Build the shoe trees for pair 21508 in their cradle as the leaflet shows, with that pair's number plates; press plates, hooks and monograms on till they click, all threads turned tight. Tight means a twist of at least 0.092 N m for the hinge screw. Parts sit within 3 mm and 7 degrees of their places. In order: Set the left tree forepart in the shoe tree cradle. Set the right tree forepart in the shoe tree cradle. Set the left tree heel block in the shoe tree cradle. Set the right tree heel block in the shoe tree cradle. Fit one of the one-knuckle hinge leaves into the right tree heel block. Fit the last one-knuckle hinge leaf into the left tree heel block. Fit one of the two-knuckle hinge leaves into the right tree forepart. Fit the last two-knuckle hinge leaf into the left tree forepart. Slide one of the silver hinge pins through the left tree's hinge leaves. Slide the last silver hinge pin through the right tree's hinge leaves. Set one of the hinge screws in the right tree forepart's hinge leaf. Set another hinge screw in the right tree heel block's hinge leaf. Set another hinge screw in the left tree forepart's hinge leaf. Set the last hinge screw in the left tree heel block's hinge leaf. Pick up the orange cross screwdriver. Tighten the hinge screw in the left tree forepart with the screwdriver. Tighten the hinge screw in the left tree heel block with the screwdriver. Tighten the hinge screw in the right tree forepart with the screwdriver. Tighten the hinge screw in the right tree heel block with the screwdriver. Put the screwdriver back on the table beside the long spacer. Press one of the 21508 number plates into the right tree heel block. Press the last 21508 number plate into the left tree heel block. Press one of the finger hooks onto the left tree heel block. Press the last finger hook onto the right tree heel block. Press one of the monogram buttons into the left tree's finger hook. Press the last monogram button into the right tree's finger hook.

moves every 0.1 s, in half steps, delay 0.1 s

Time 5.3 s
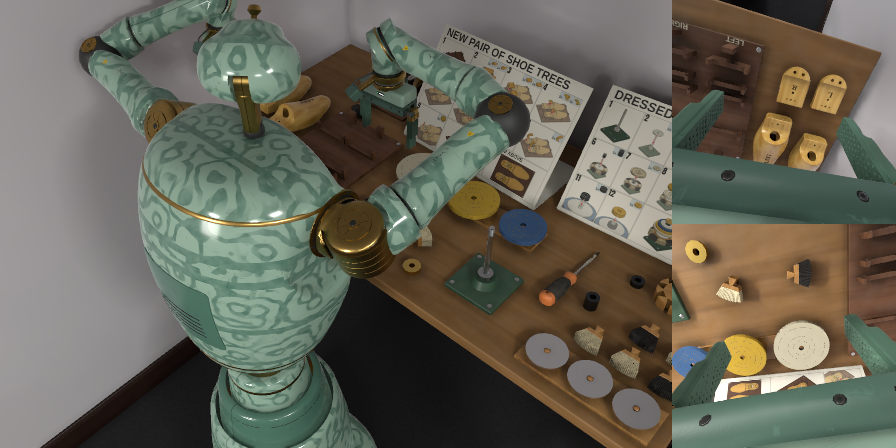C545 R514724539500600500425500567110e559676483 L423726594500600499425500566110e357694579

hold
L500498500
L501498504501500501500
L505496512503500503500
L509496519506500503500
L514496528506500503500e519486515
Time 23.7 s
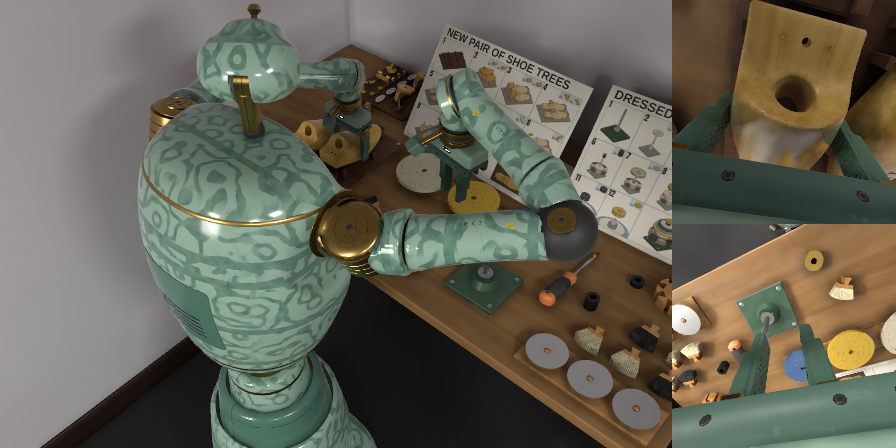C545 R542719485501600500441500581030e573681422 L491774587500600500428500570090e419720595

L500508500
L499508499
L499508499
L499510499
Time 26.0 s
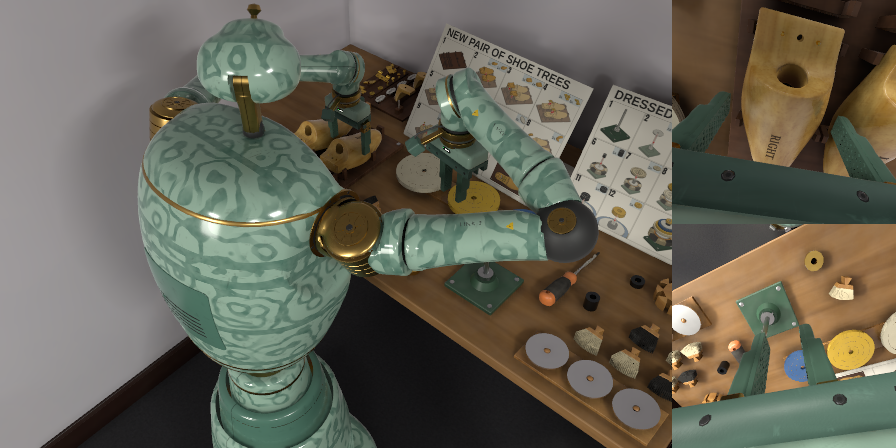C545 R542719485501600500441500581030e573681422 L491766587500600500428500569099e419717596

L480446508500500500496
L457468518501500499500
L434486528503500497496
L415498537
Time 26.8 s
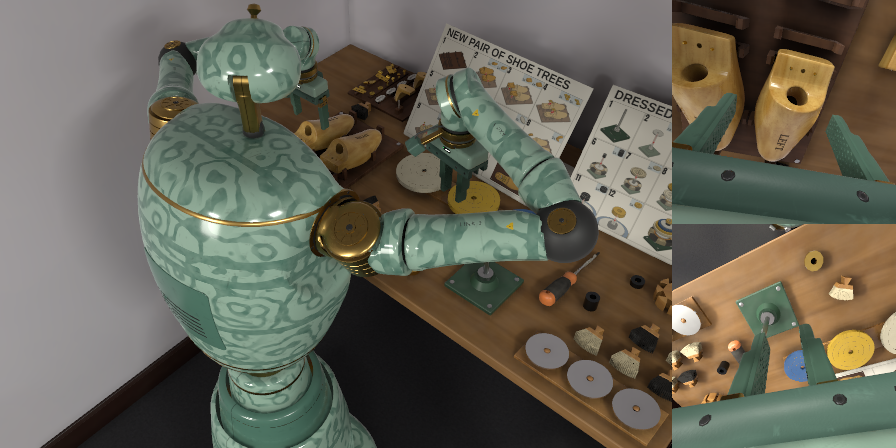C545 R542719485501600500441500581030e573681422 L464756599504600504428500569084e394709596

L399506543503500497497
L399510543503500497500
L402516544506500497497
L402520541506500497500
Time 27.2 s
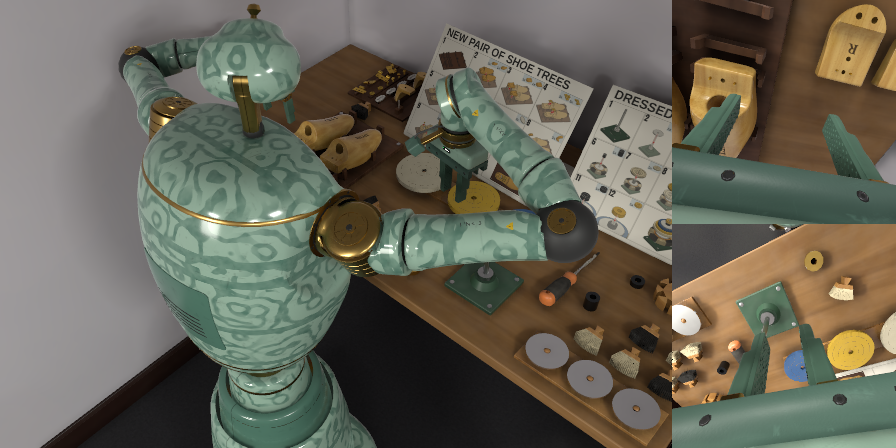C545 R542719485501600500441500581030e573681422 L444758608506600506428500570078e373707589

L402522541503500497496
L402522541503498497500
L403522542506498497500
L409520540506500497500
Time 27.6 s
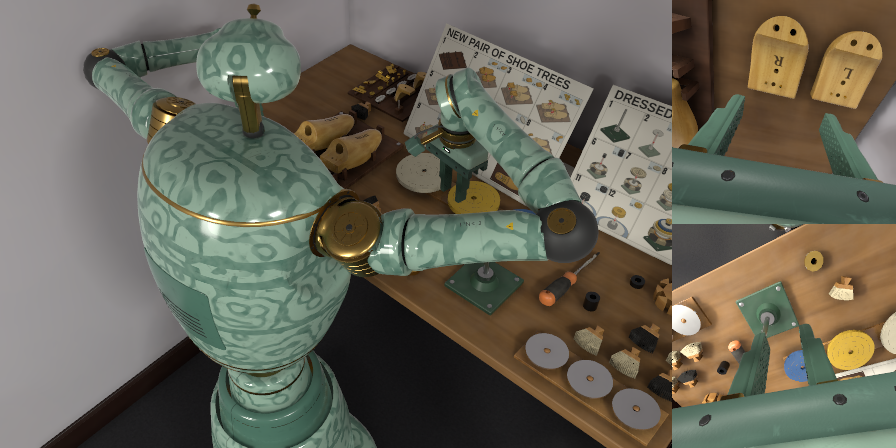C545 R542719485501600500441500581030e573681422 L423763616509599509428500569074e357702579

L418518534
L444512524501500499500
L474506510501500499497
hold
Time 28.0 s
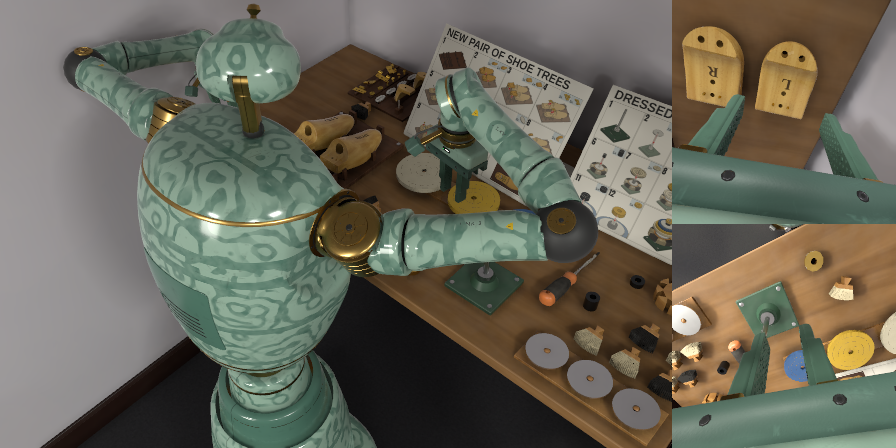C545 R542719485501600500441500581030e573681422 L408766623510599510428500569074e350696572

hold
hold
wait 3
L501500499
L503500500
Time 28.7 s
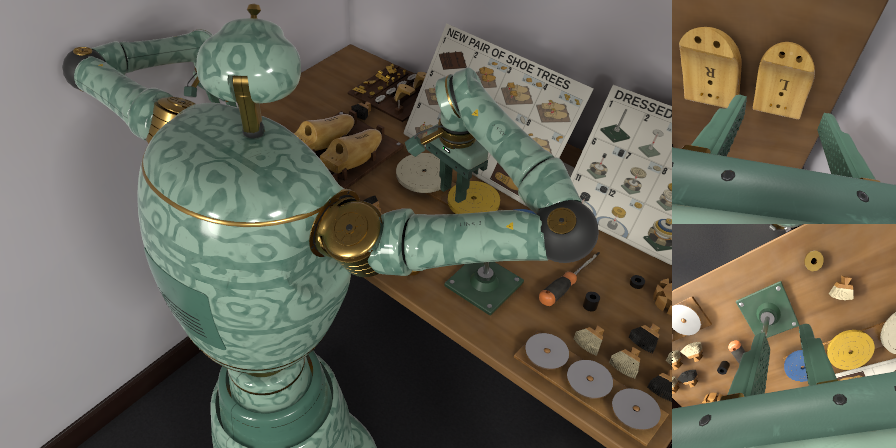C545 R542719485501600500441500581030e573680422 L408766623510599511428500569071e349696571

hold
hold
L499502499
L497516494500500503500
L496532490501498507500
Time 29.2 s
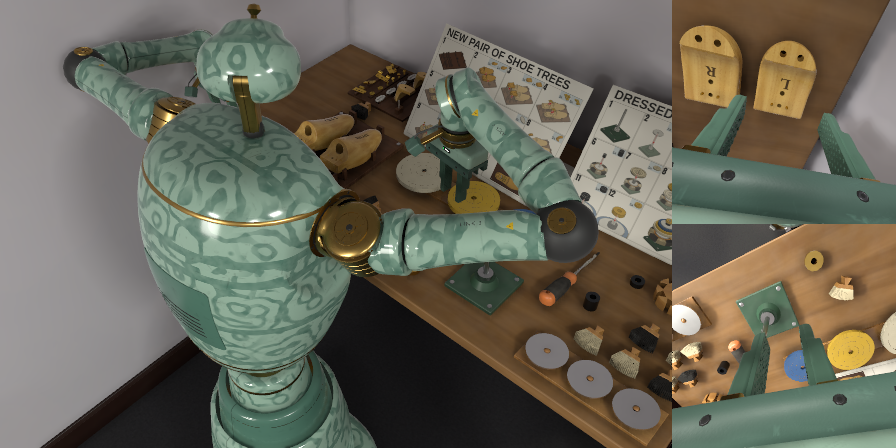C545 R542719485501600500441500581030e573680422 L409767623510599511428500569071e349696571

L500544492
L500546497
L501542501
L503538503
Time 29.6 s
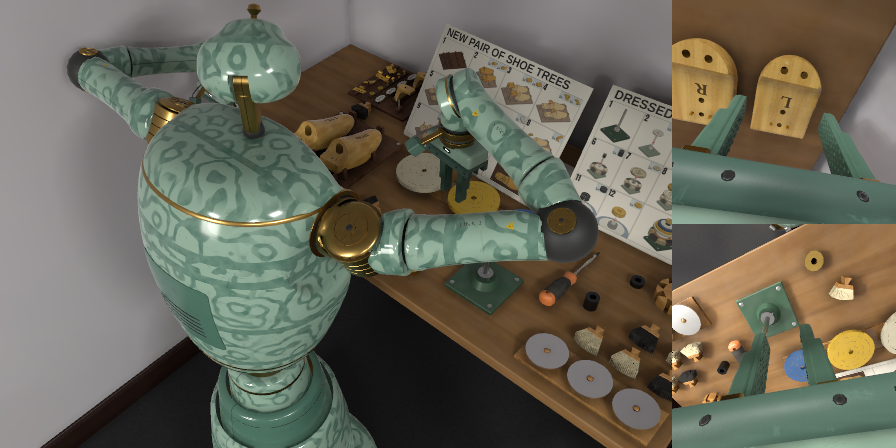C545 R542719485501600500441500581030e573681422 L409775621507599511428497569071e351698573

L503522503
hold
hold
L499498499501500501482
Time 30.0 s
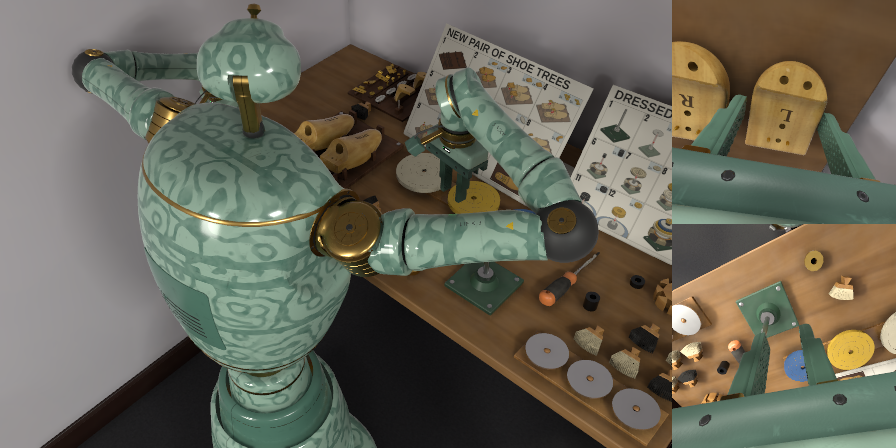C545 R542719485501600500441500581030e573681422 L409780622507599511428497569071e352700574

hold
hold
hold
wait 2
L500470500
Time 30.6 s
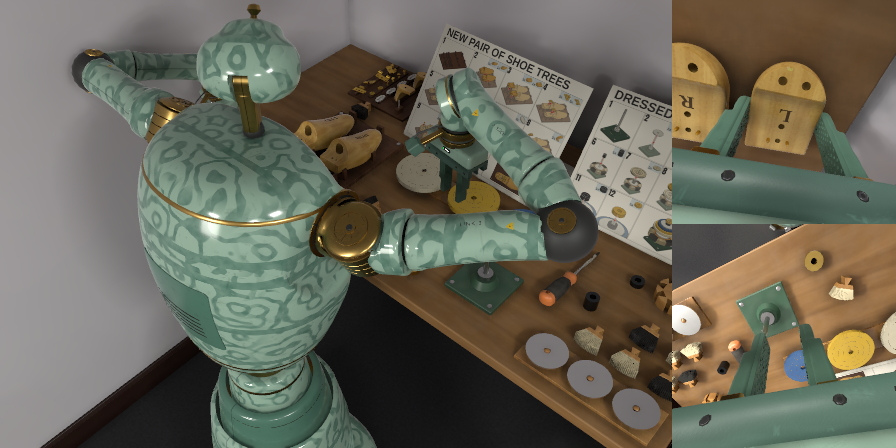C545 R542719485501600500441500581030e573681422 L409780622506599512428496569062e352700574

L501442499
L508430490499500501500
L516436482
L530452473496500501500
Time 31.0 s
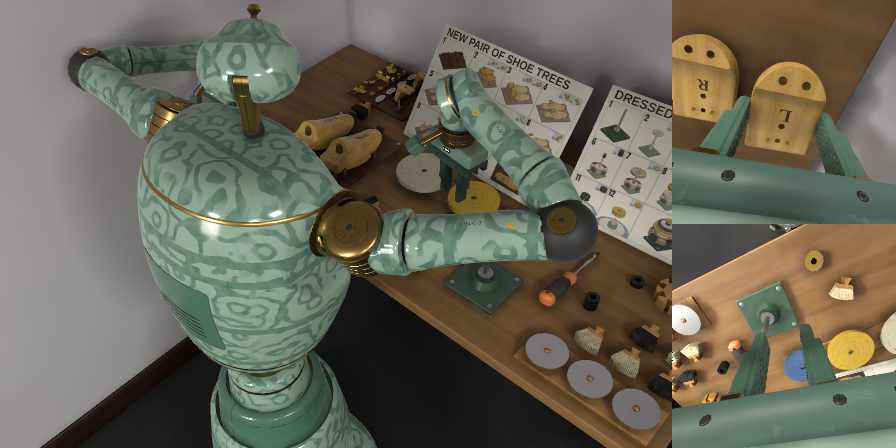C545 R542719485501600500441501581030e573680422 L410771621506599512427496569062e351697573

L543470464496502501500
L559482449494502503500
L570484437493500504500
L575486431493500504500
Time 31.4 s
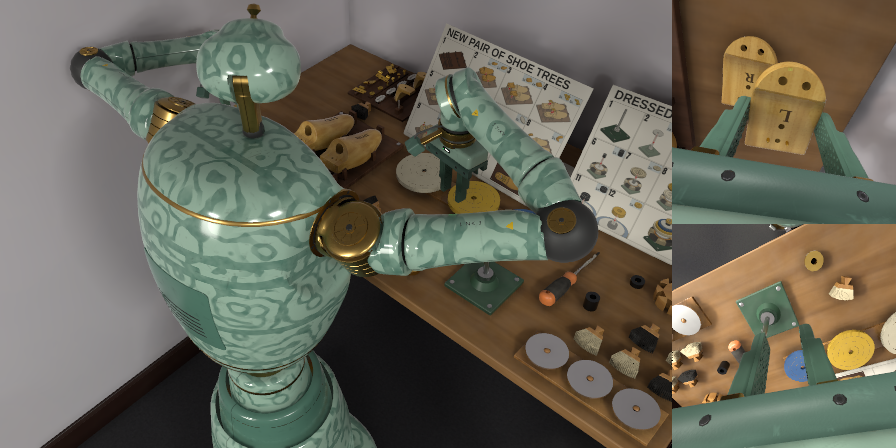C545 R542719485501600500441501581030e573680422 L418763614505599509428497569062e353699575

L577486430493502504500
L575486431493502504500e556526544
L575486431493500504500
L574488436494500503500
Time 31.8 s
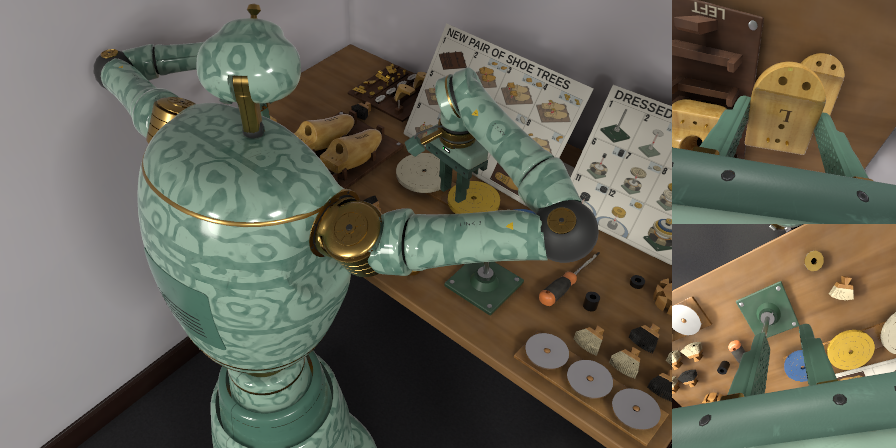C545 R542719485501600500441501581030e573681422 L434760599502600504428498570062e362705583

L567496439493502501500
L550504454
L534512469496500501500
L516524482
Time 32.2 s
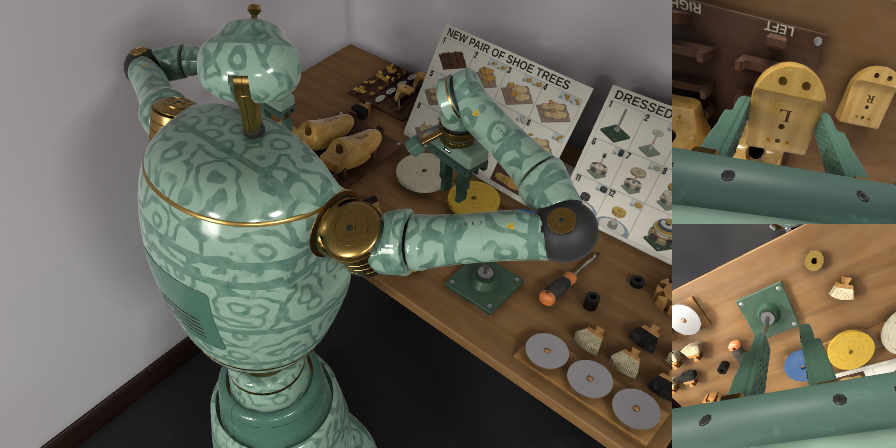C545 R542719485501600500441501581030e573681422 L448759587500600501429499570062e376709591

L506534492
L500524497
L500508500
hold
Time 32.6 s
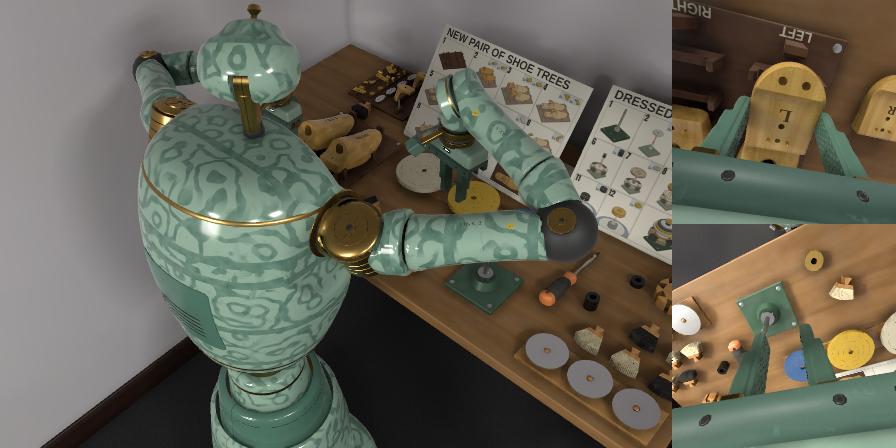C545 R542719485501600500441501581030e573681422 L450765585499600499429500570062e379712591

hold
L499500499
L499504499
L499508499503500500500
L499510499
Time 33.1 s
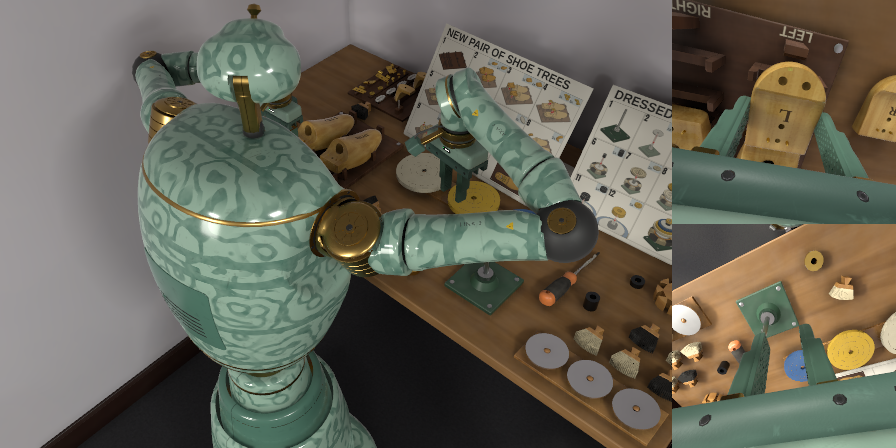C545 R542719485501600500441500581030e573681422 L450766585500600500429500570062e379712591

L500510500
L500510503
L501510501
L500510500
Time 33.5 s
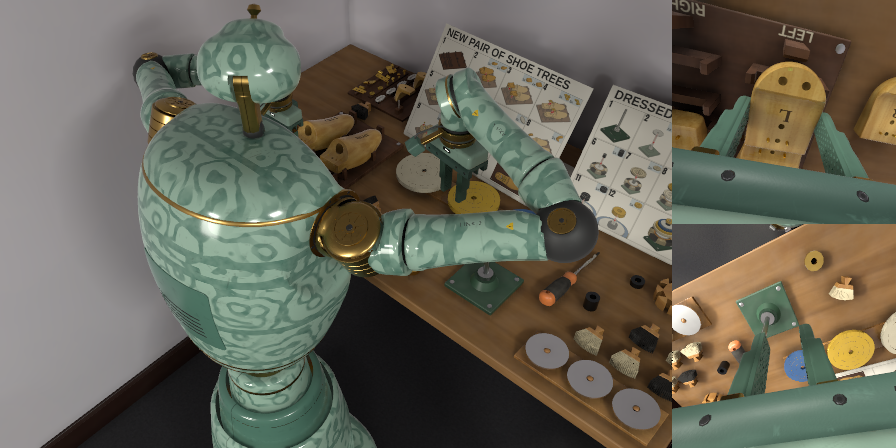C545 R542719485501600500441500581030e573681422 L450768585500600501429499570062e379713591

L499510499
L499512499
L500510500
L500508500
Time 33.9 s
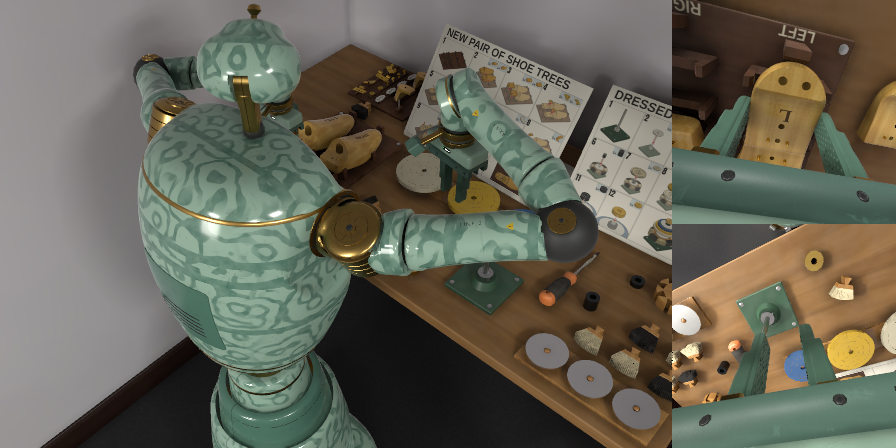C545 R542719485501600500441500581030e573681422 L450770585500600501429499570062e379714591

L500498500
hold
hold
hold
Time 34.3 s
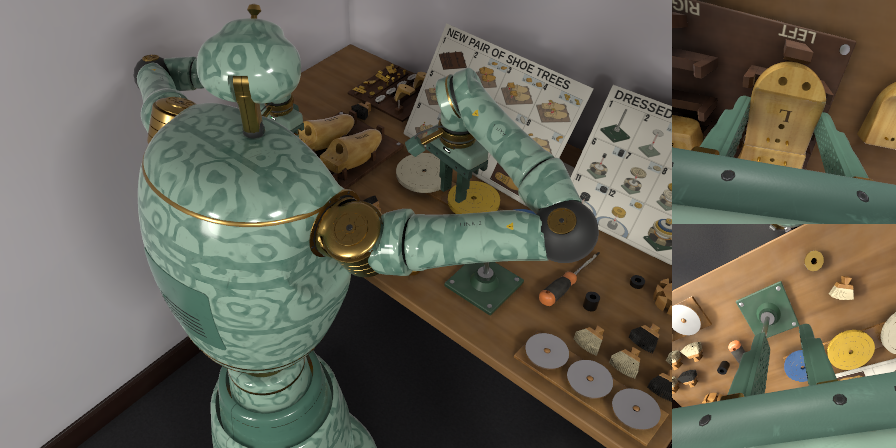C545 R542719485501600500441501581030e573681422 L450771585500600501429499570062e379715591

hold
hold
L500500500500500500512
hold
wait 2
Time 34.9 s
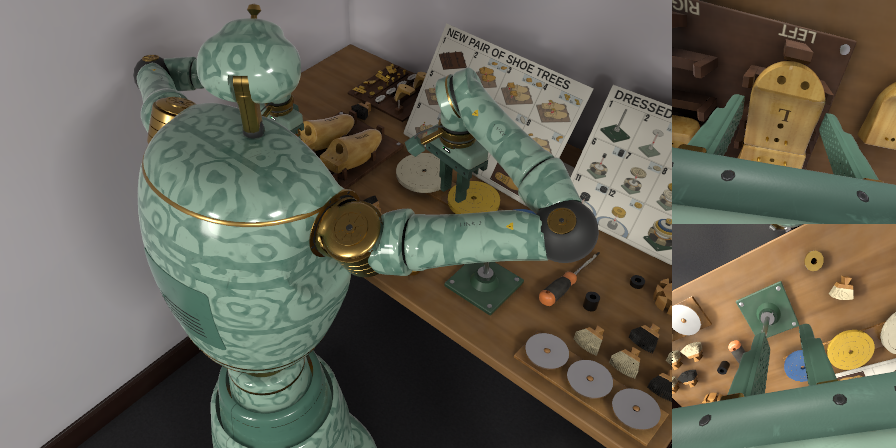C545 R542719485501600500441500581030e573681422 L450771585500600501429499570074e379715591

L497494500
L497474500
L494458505
L481464518501500499500
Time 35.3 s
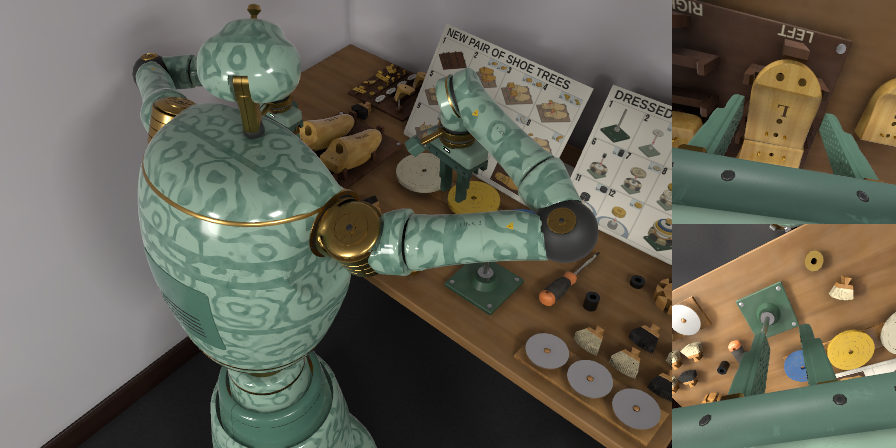C545 R542719485501600500441501581030e573681422 L450767586500600501429499570074e378714591

L465478532504500496503
L444492551507498493500
L429500567509498492500
L421510574509500492500
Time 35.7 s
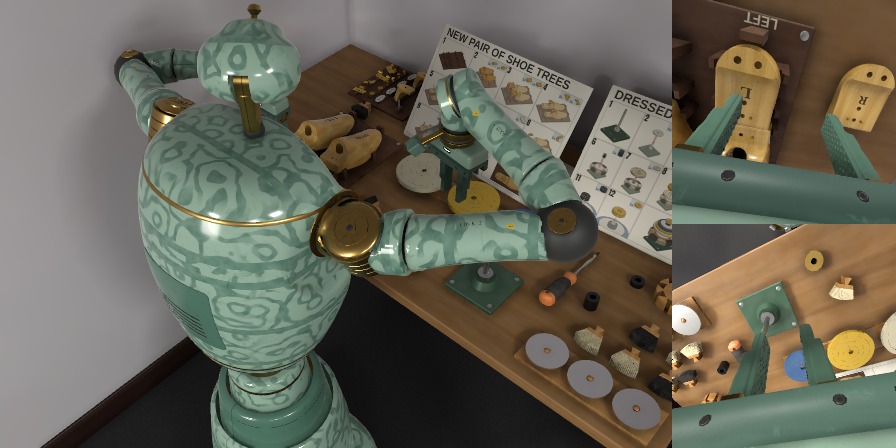C545 R542719485501600500441500581030e573681422 L441764594503600504428499570077e370709588

L423516573509500492500
L433520561509500492500
L450520546507500493500
L472512526
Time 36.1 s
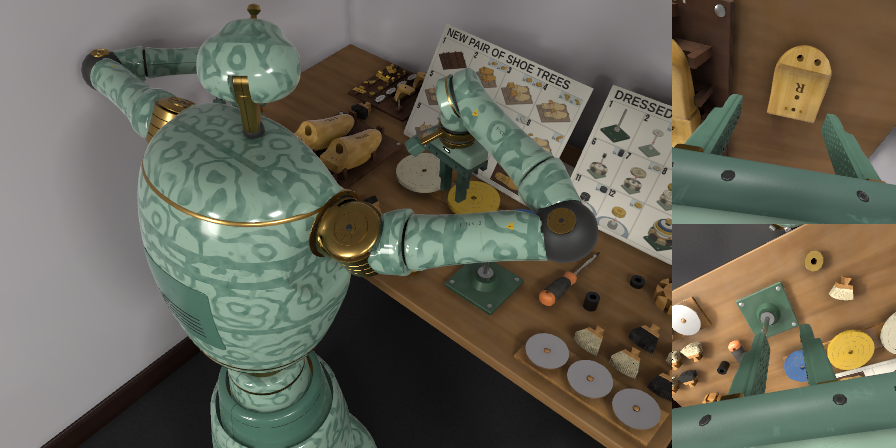C545 R542719485501600500441500581030e573681422 L427767608509599510428500570077e356702578

hold
hold
hold
L500516492500498503500
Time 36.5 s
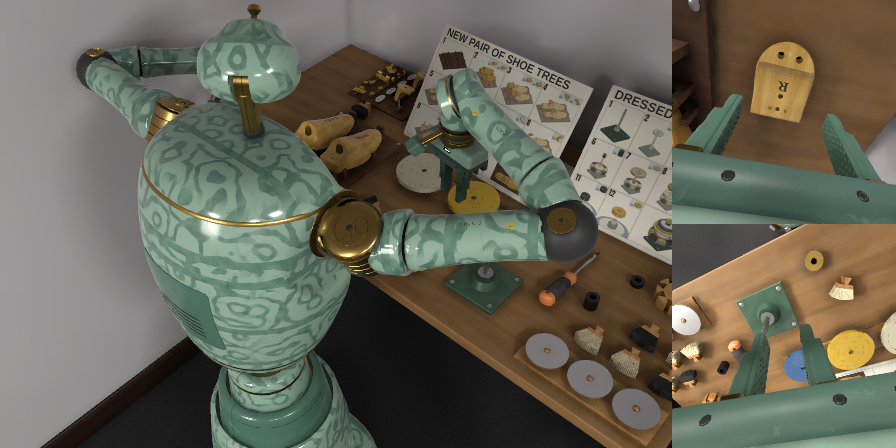C545 R542719485501600500441500581030e573681422 L424768610510599511428500570077e354700576

L501534489
L500544492500500503500
L500546497
L503542500
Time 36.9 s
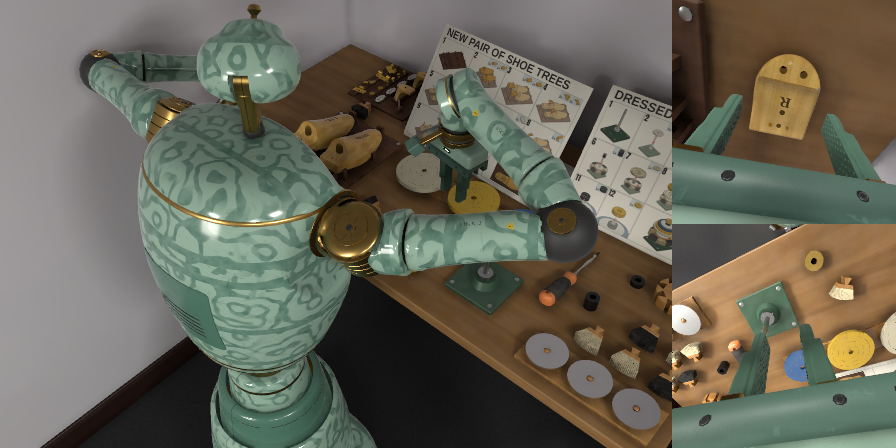C545 R542719485501600500441500581030e573681422 L424776608508599511428498569077e355702577

L504536502
L501522501
hold
hold
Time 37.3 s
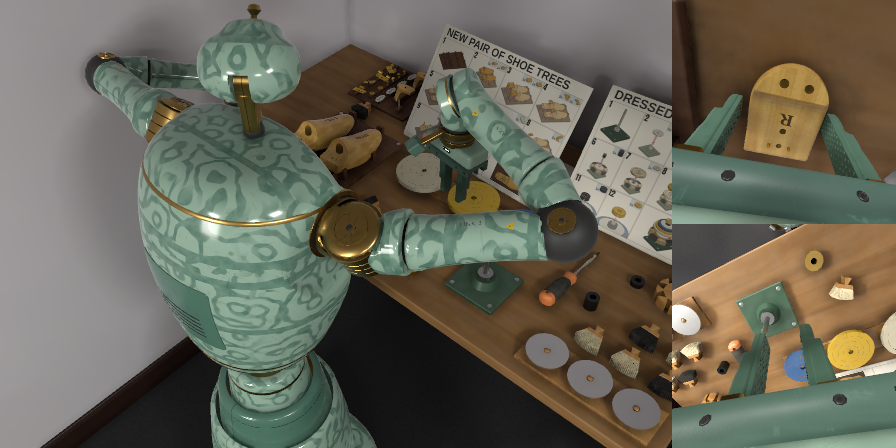C545 R542719485501600500441500581030e573681422 L425782609508599511428498569077e357705579

hold
L500498500500500500475
hold
hold
hold
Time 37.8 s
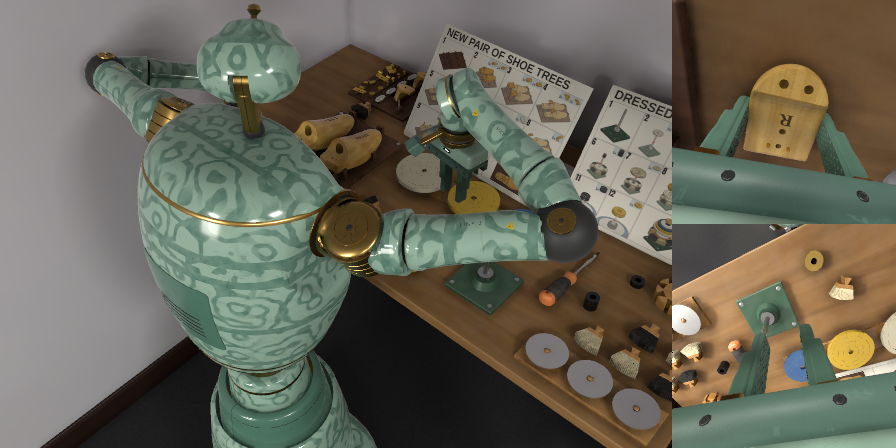C545 R542719485501600500441500581030e573681422 L425782609508599511428499569062e357704579

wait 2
L503480497
L509458492
L521444478
L534442466497500503500
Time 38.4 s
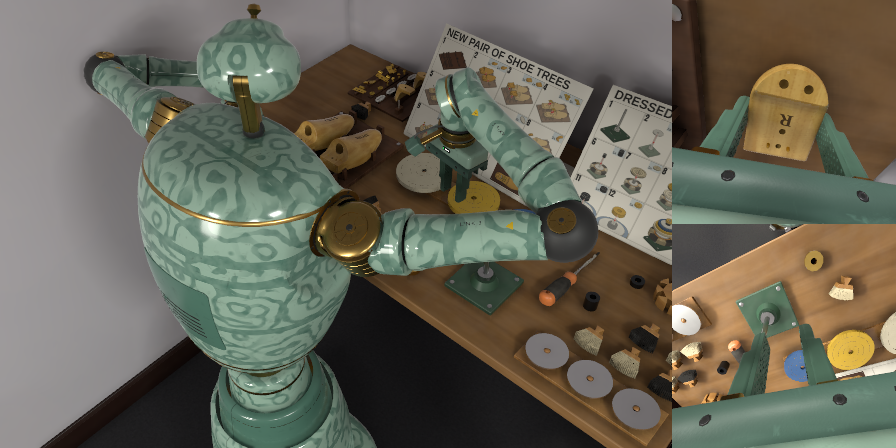C545 R542719485501600500441501581030e573681422 L426778608508599511428498569062e356704578

L546438455496500504500
L558434447496500504500
L565444438494500503500
L571460433493500504500e567522544
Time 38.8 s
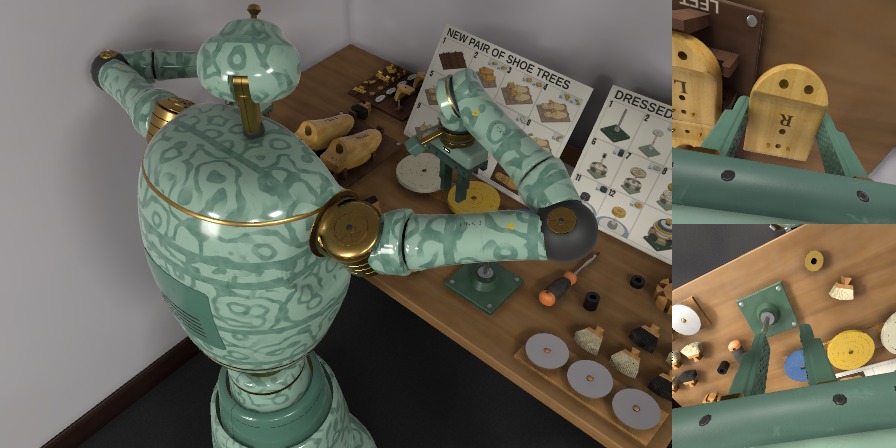C545 R542719485501600500441501581030e573681422 L435765600506599509428498569062e361705582

L574480430493500504500e583522546
L577492427494500505500
L577502424494502505500
L576502426494502503500
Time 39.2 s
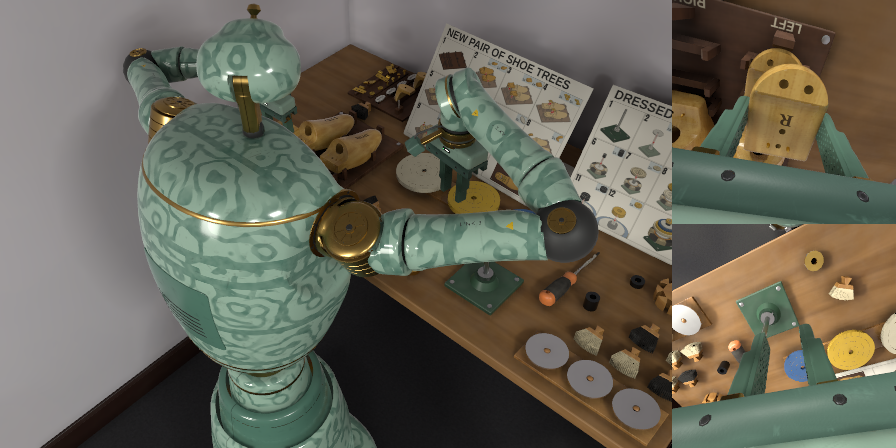C545 R542719485501600500441501581030e573681422 L450760585503600505428499569062e377710591

L574504427494500503500
L568504432494500503500
L554508446494500503500
L536514462
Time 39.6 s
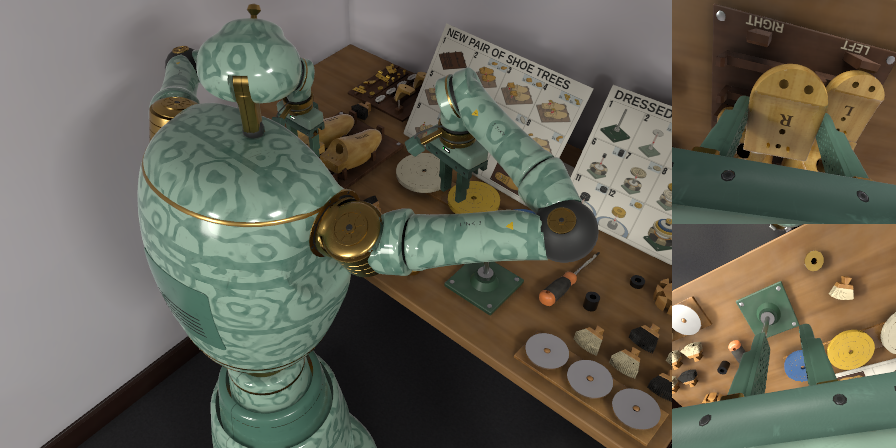C545 R542719485501600500441501581030e573680422 L466761570500600502428499569062e399713597

L519526480
L506534492
L501524499
hold
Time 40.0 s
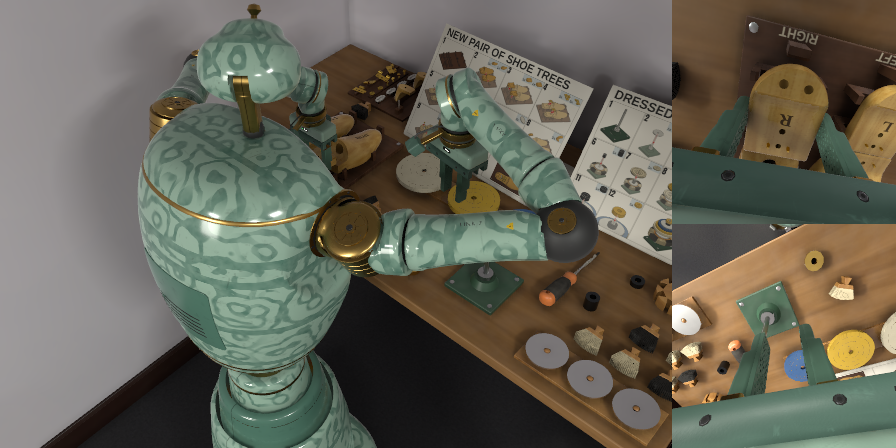C545 R542719485501600500441501581030e573680422 L471766565499600500428499569062e407717597

hold
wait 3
L497498500
hold
hold
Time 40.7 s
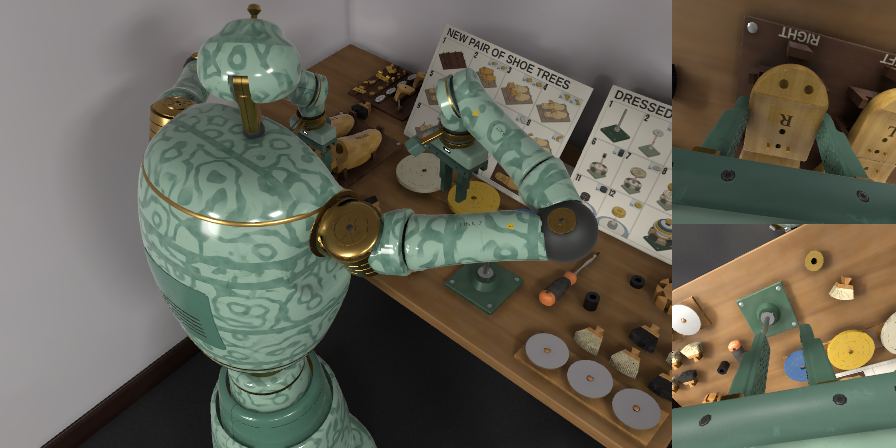C545 R542719485501600500441500581030e573681422 L471767565500600500428500569062e406717596

hold
L500502500499500501500
L500506500
L497510500
L499512499
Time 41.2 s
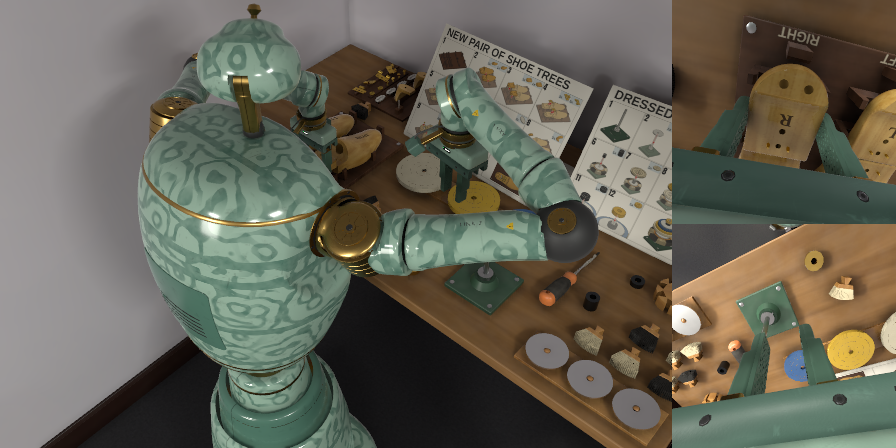C545 R542719485501600500441500581030e573681422 L471768565499600499428500569062e406718596

L500510500
L500510500
L500510500
L500510500
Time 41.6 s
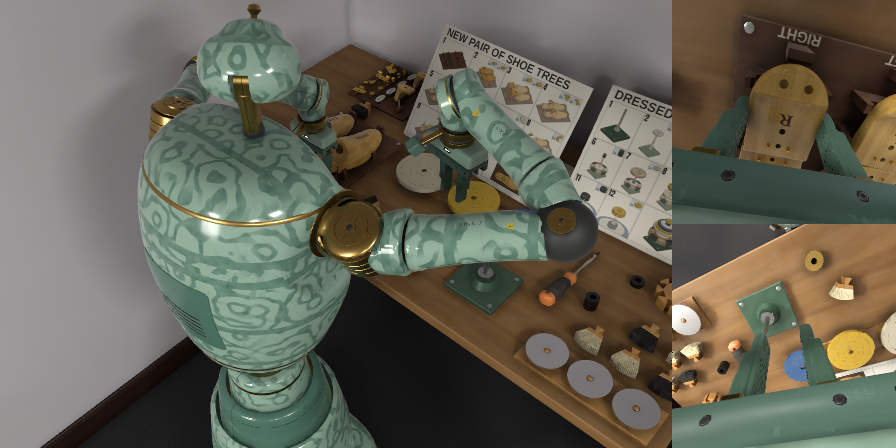C545 R542719485501600500441500581030e573681422 L471771566499600499428500569062e406719596

L500510500e499516496
L500510500
L500508500
L500504500
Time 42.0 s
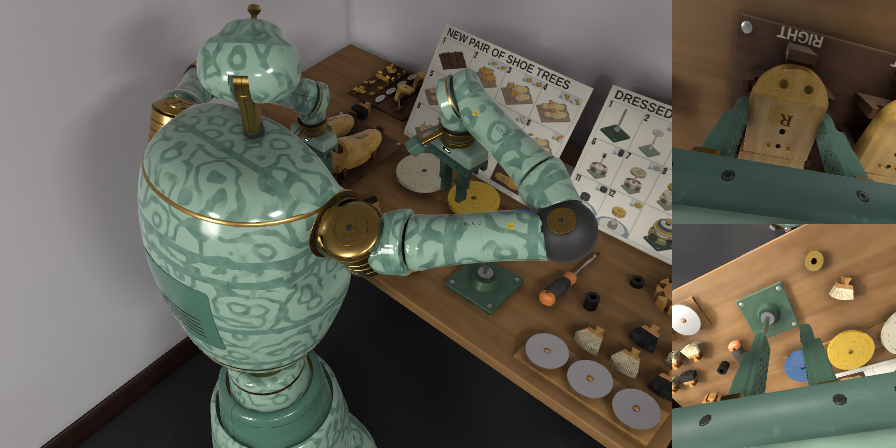C545 R542719485501600500441500581030e573681422 L471773566499600499428500569062e406722595

hold
hold
L500500500
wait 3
L499500499500500500512
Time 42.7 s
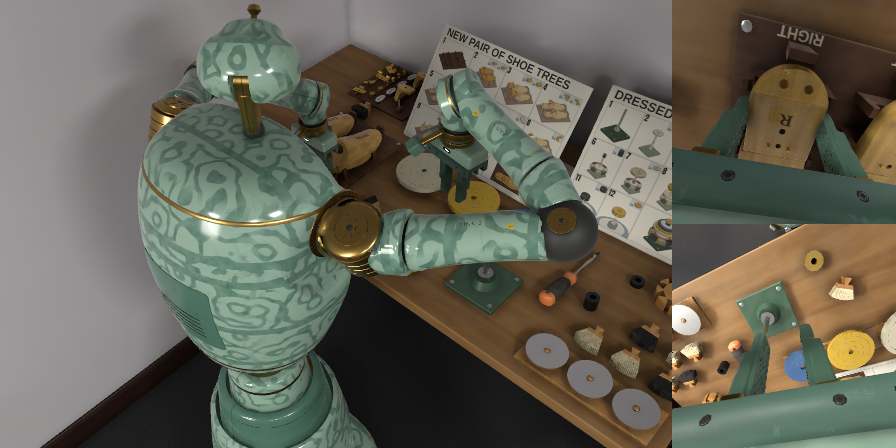C545 R542719485501600500441500581030e573681422 L471773566499600499428500569062e406722595

hold
hold
L500498500
L500492500
L500470500
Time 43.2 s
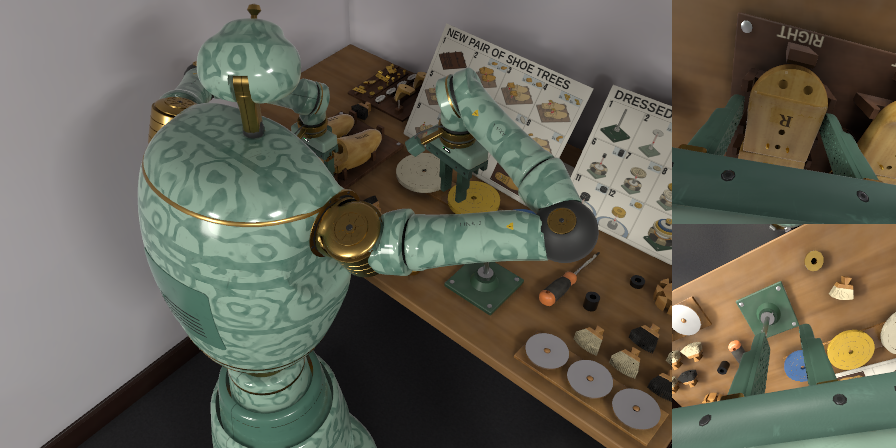C545 R542719485501600500441500581030e573681422 L471773566499600499428500569074e406722595

L500450503
L505444517
L512448537499502501495
L521456562
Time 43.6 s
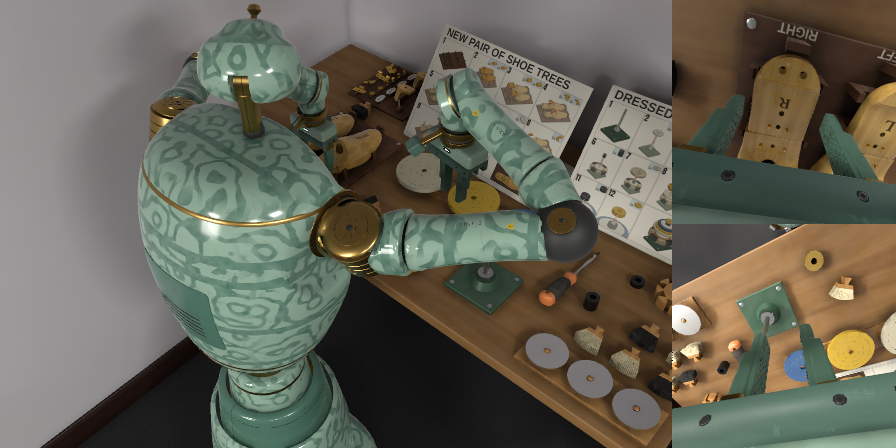C545 R542719485501600500441500581030e573681422 L471765567499600500428500569074e406716597

L529462582500500500495
L532472595e511494501
L534482599501500499496
L536492602
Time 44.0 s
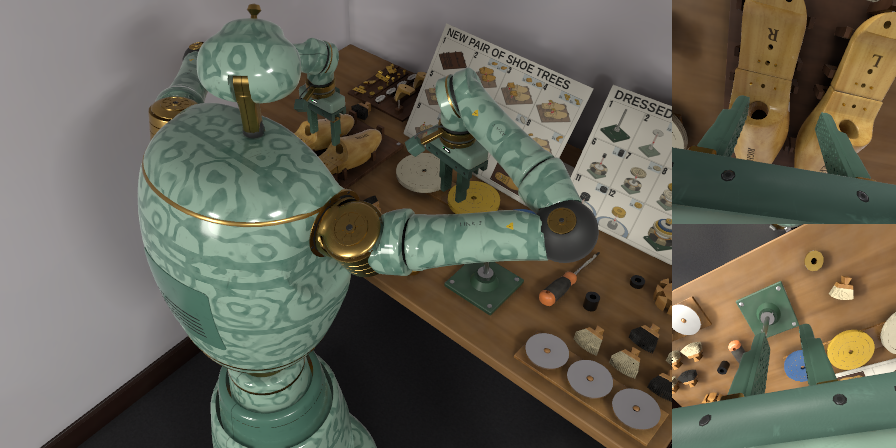C545 R542719485501600500441500581030e573680422 L477757583499600499428500570065e408712598

L536496605501500499496
L538498604
L536498605503500500496
L536498605
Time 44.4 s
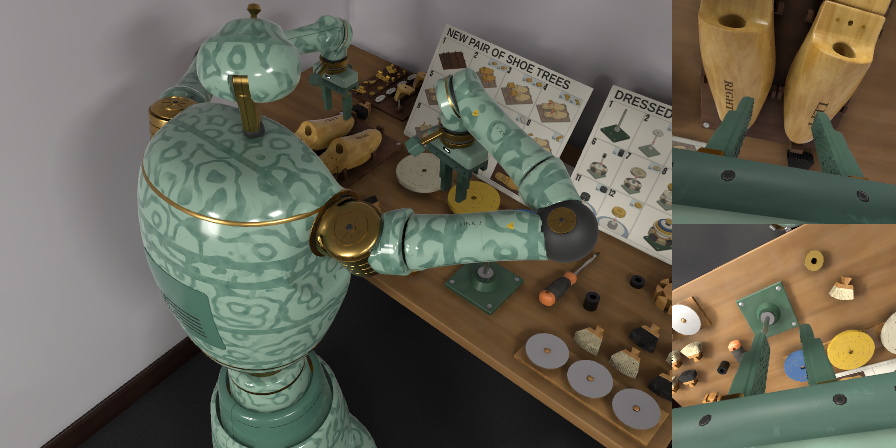C545 R542719485501600500441501581030e573680422 L485755605499600498428501570057e415712597

L536498602503500497497
L532498592
L526500576
L515502543
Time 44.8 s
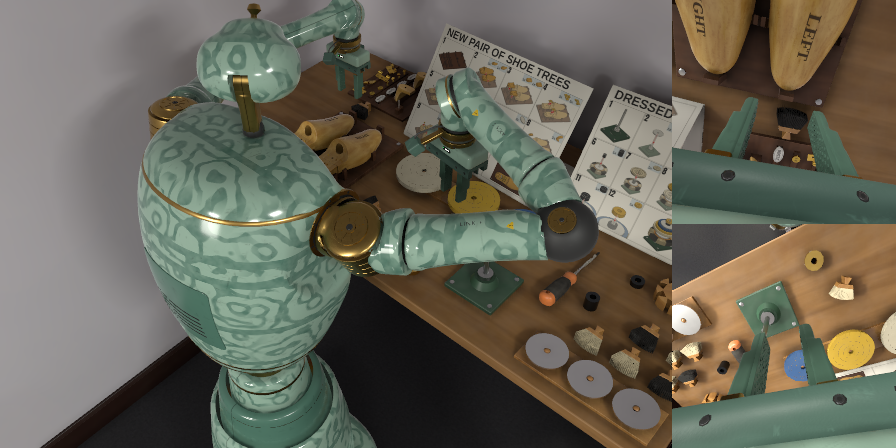C545 R542719485501600500441501581030e573680422 L492755626499600498428501570050e429711595

hold
hold
hold
hold
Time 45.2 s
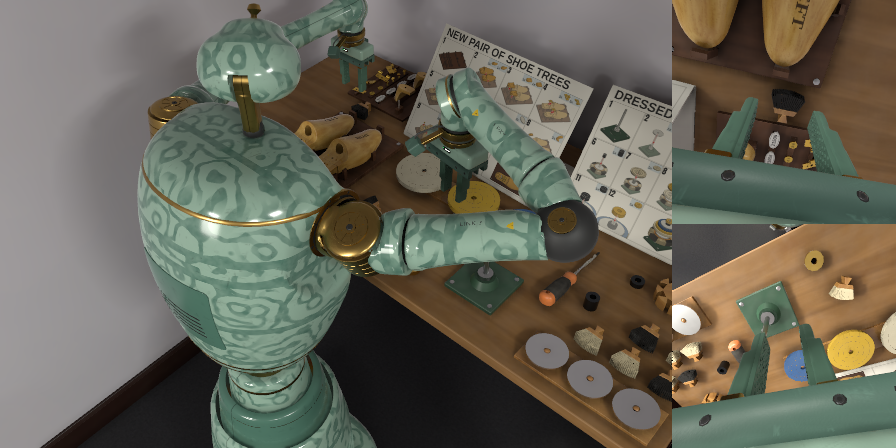C545 R542719485501600500441501581030e573680422 L494755632500600499428501570050e434710593

L499498501
L496498501 B500500499
L493498501500498500500 B500501497
L493500501 B499501496
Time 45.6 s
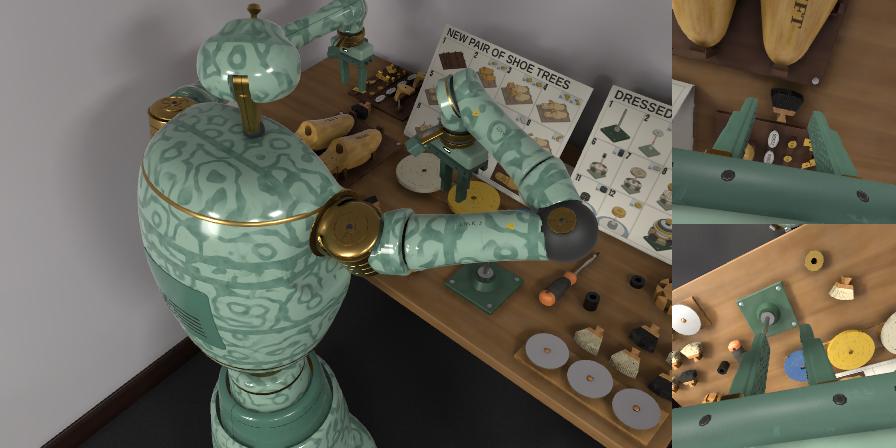C545 R542719485501600500441500581030e573680422 L494755632500600499429500570050e434710594

L491500502501498501500 B499501495
L489498502 B500501494
L489498502500498500500 B500502493
L486500505500496500500 B499502493
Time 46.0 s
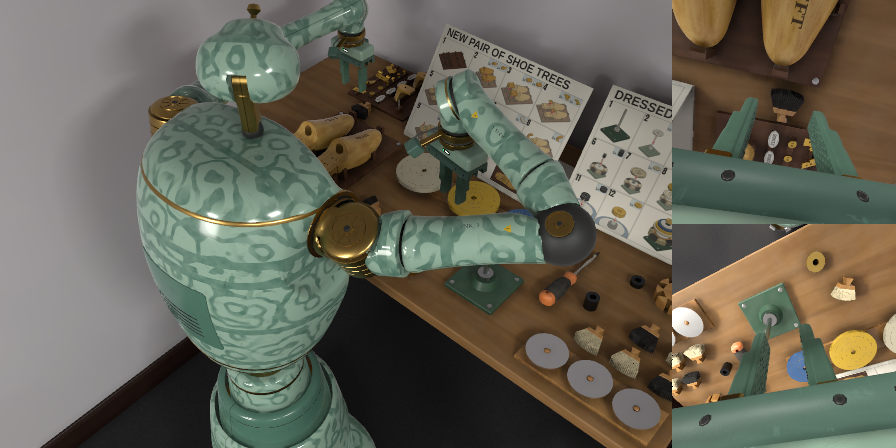C545 R542719484501600500443500582030e571680420 L494755632499600500429500570050e434710594

L483500505500496500500 B499502492
L481498503500496500500 B499502490
L481498503500496500500 B499503489
L480498505500496500500 B499503489
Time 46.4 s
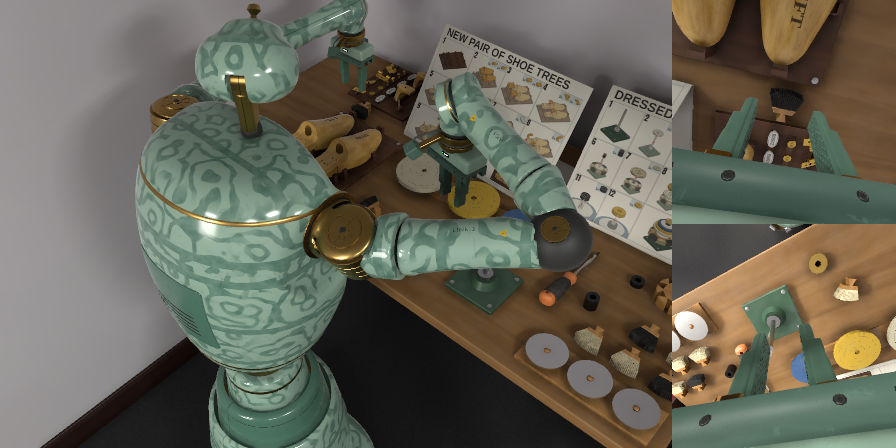C545 R541719482501600500445500583030e569680417 L494755632499600500428500570050e433710596

L477498507500496500500e480510505 B498503488
L474500507500494500500 B498503487
L474500507500494500500 B498504486
L473498509500494500500 B499504485
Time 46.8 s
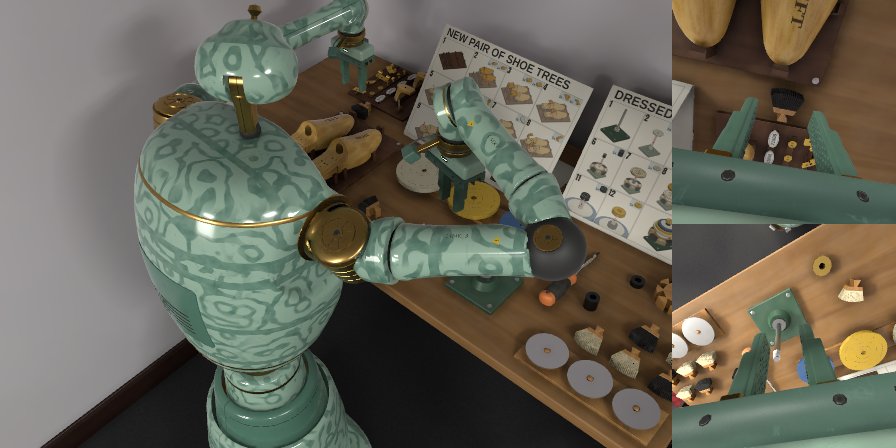C545 R540719479501600500448500585030e566681413 L494755632499600500428500570050e432712598

L470498508500494500500 B499504484
L470498508500492500500 B498504483
L469500507500492500500 B498504482
L466500507499494501500 B498504482
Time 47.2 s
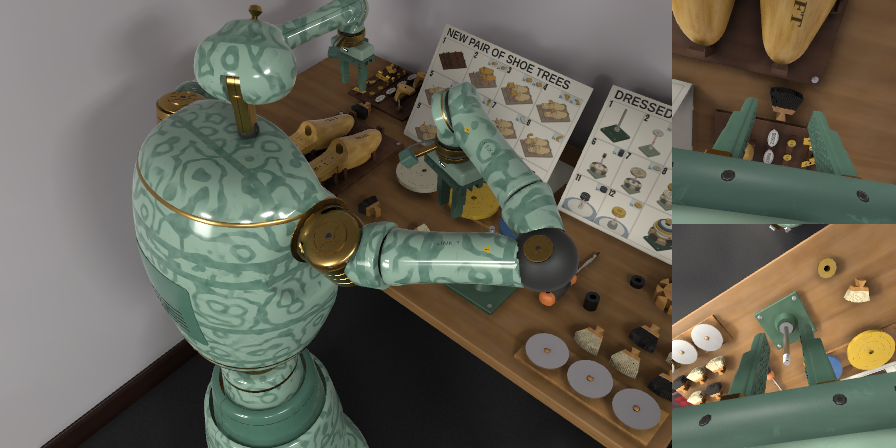C545 R539719475501600500452500588030e562681408 L494755632499600500428500570050e431712600

L464500511499494501500 B498505481
L464500511500492500500 B498505480
L463498510499492499500 B498505479
L463498510500492500500 B498505479
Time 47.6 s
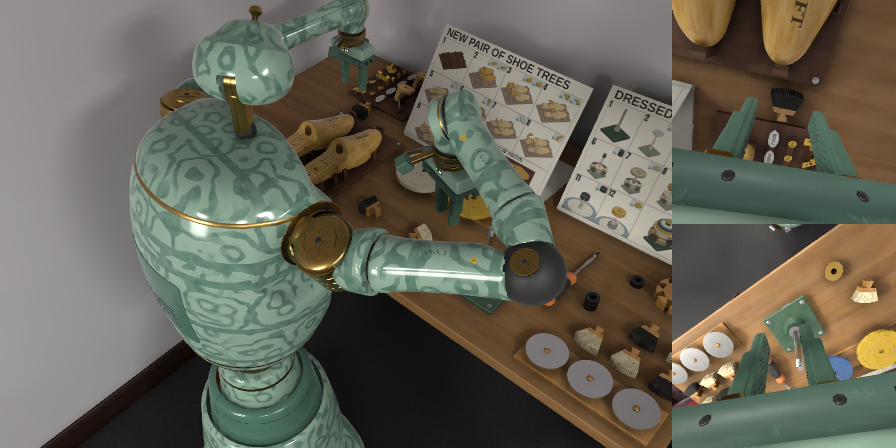C545 R537719470501600500457500590030e556681402 L494755632499600500428500570050e430712603

L461498511500490500500 B498505479
L460500512500490500500 B497505478
L460498512500492500500 B497506478
L458498511500492500500 B498506477
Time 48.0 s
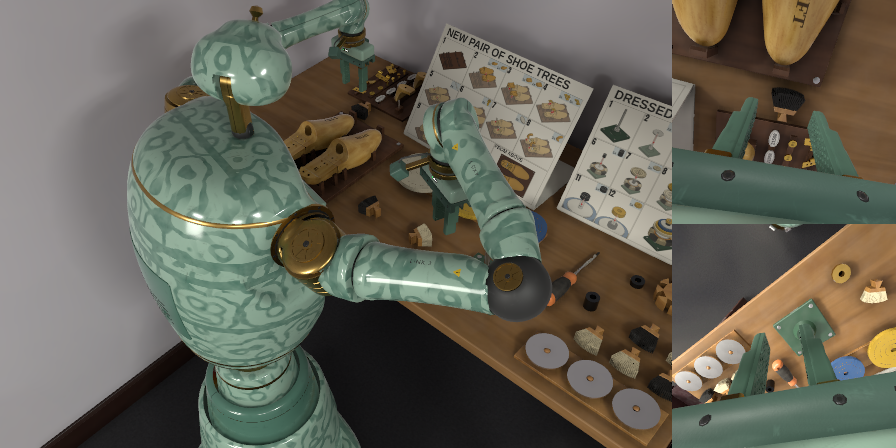C545 R535719465501600500462500593030e550681396 L494755632500600500428500570050e428712606

L457500512500490500500 B498506476
L458500514499490501500 B497506476
L455498513499490501500 B497506476
L453498513500490500500 B498506475
